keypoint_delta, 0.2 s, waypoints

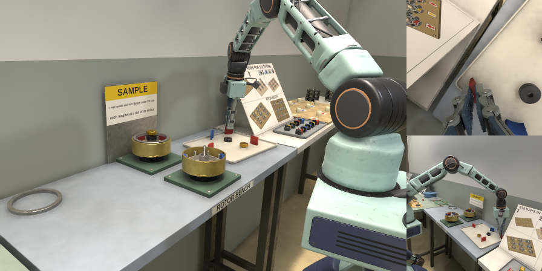R 118 308 1180, -3 99 15, 21 16 -96, 6. Base. Camera 358, 1 29 96, 100 -4 0

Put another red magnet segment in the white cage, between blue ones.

R500500500502501494499499506 B500500500
